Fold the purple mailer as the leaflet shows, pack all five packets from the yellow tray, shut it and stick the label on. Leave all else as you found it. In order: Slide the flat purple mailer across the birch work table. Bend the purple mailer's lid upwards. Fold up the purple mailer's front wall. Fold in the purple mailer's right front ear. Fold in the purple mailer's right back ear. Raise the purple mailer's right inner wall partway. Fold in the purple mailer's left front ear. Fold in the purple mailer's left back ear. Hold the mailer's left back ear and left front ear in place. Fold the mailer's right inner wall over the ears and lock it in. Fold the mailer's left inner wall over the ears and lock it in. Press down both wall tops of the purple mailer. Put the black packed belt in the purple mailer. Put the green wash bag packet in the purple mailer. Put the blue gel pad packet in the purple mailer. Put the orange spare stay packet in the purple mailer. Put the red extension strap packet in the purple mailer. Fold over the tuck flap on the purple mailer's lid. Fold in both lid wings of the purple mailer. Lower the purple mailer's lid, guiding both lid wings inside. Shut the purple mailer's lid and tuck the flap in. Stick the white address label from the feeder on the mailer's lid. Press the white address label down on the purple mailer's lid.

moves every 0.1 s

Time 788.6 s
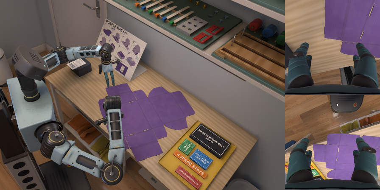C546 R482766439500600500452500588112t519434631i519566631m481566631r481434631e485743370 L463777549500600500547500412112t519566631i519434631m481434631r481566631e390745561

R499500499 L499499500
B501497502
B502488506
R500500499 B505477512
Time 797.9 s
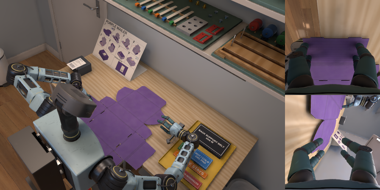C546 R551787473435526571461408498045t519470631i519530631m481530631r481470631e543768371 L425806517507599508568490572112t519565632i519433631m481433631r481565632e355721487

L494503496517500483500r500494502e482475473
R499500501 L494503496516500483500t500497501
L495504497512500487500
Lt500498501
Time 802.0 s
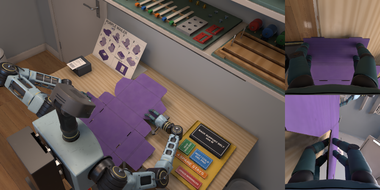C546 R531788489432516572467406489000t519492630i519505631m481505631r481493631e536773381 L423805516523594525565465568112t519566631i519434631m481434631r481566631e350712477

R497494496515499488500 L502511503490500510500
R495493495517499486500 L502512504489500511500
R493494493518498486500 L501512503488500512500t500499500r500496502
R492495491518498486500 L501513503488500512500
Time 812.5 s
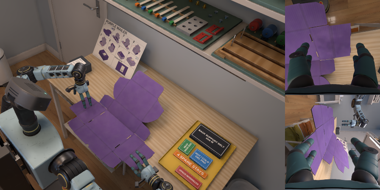C546 R511792408439518577488402514090t518447631i519553631m481553631r481447631e499748318 L433781505500600499441500581112t519566632i519435631m481434631r481566631e356745511

R454552438494502496500 L576506462e578492496
R455556445 L576508463501501499500e579494488
R462564463499500500500e484535488 L575510463e576496481
R468571486504498503500 L572514463
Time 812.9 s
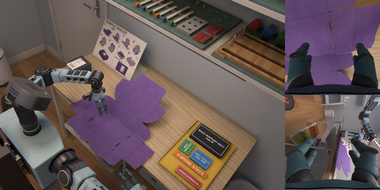C546 R499810393440521577487402516090t518447631i519553631m481553631r481448631e503733320 L457784495499600499442500581112t519566632i519435631m481434631r481566631e381743509

R469575513507497505500 L561529467
R467573536508496506500 L547547473
R459554558506497505500 L529556483
R452532572504497504500 L514556492
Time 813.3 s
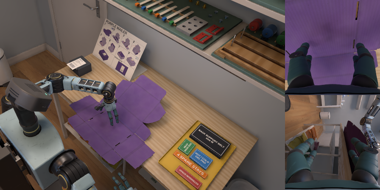C546 R490830400437511577493401508090t518447631i519553631m481553631r481447631e490766320 L471795488499600500442499581112t519566632i519435631m481434631r481566631e397747502

R448513578 L505546496
R447503579501500501500 L500535498
R447499578 L499522498
R449498576501501500500
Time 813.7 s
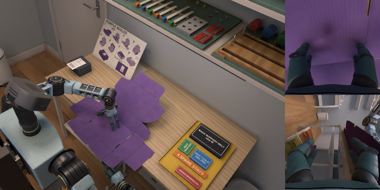C546 R471833426435507576495400505090t518447631i519553631m481553631r481447631e486779329 L473807487500600500442500581112t519567631i519435631m481434631r481567631e397751500

R461497558 L499509500t500499500i500499500
L499509500t500498500
hold
hold
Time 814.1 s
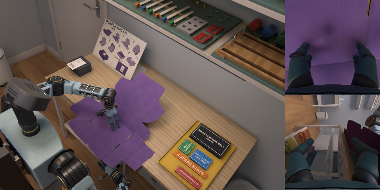C546 R463833437435507576495400505090t518447631i519553631m481553631r481447631e483784336 L473807487501600500442500581112t519567630i519434631m481434631r481567631e397751500

Lt500498501
R500500501 Lt499497501i500499499r500498501
hold
R499499500
R489490498 Lt500497501
R478479495
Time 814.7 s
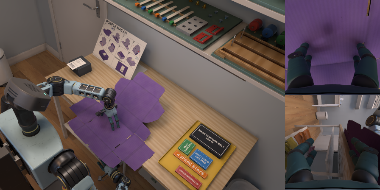C546 R462832437435507576495400505090t518447631i519553631m481553631r481447631e483784335 L473807487501600500442500581112t518567630i519434631m481434631r481567631e397752500

R472468491498502499500 Lt500496501
R473461488495504497500 Lm500501500r500497501
R482460488490505494500 Lt500496502
R492461491487505491500
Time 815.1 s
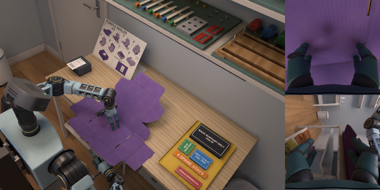C546 R455822434438513578492401510090t518447631i519553631m481551632r481447631e485776326 L473807487501600500442500581112t519567630i519433630m481434631r481566631e397752500

R500466494484504488500 Li500500501
R506469497482503487500m500504499 Lr500498502
R510472499480502486500m500504498 Lt499495502m500501501
R513474500480501486500m500505498
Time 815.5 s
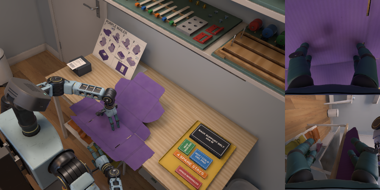C546 R455813432444535575480406528090t518447631i519553631m481551632r481447631e497760324 L473807487500600500442500581112t519567631i519434631m481434631r481567631e398752500

R515476502480501486500 Lr500497501
R517478503480500486500m500504499 Lt500495502
R518480504479500485500m500504499 Lr500497501
R519481505478500485500 Lr500497501
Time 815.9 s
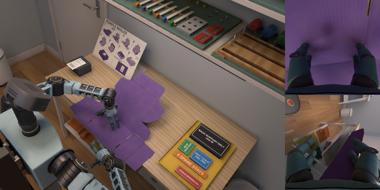C546 R459806433451557565466418546090t518447631i519553631m481552631r481447631e505750327 L473807487501600500442500581112t519566631i519434631m481433631r481566631e397751500

R519483507478502485500
R519484509478503485500m500504499
R518485510478503485500
R518485510478503485500m500504499 Lm500502501r500496501
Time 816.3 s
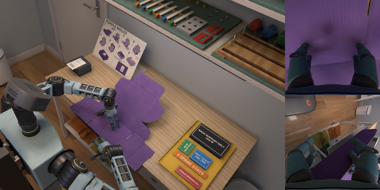C546 R464801434462577551455437563090t518447631i519553631m481553631r481447631e508751334 L473807487501600501442500581112t519566631i519434631m481433631r481566631e397751500

R517486511478503485500e510526550
R517487513478503484500e497549558 Li500501500
R516488514478504485500e483565565
R517490515478505486500m500504500e474565571
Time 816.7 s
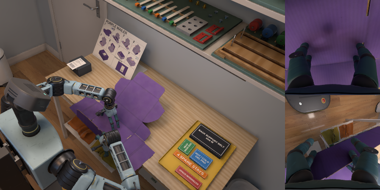C546 R469798437478592533447460575090t518447631i519553631m481553631r481447631e509762349 L473807487501600500442500581112t519566631i519434631m481433631r481566631e397752500

R519494517477505487500e478545571
R520498518477504488500e486521568
R516500515482503490500
R510500508489501493500m500501500 Lm500503500
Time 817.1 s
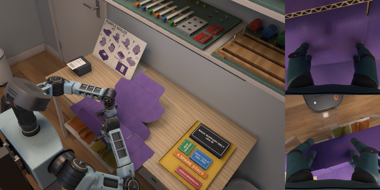C546 R474796441490598515446482582090t518447631i519553631m481556631r481447631e503773369 L473807487501600501442500581112t519566631i519434631m481433631r481566631e398751500

R504498488495497496500m500499500e505494499
R501496467498492498500e512486472
R501498453499487500500m500497501e513483453 Lm500503501
R503502447500484501500m500496501 Lt499495502
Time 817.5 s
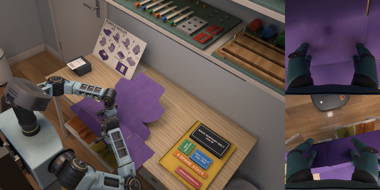C546 R476795436494599510441489580090t518447631i519553631m481557630r481447631e505770365 L473807487500600501442500581112t519566631i519433631m481434630r481566631e398751500

R507508449500481503500m500496501 Lm500503502
R511513452501479503500m500496501 Li500502501
R514517455502477504500m500496500
R515518458502477504500m500497500 Lm500504502
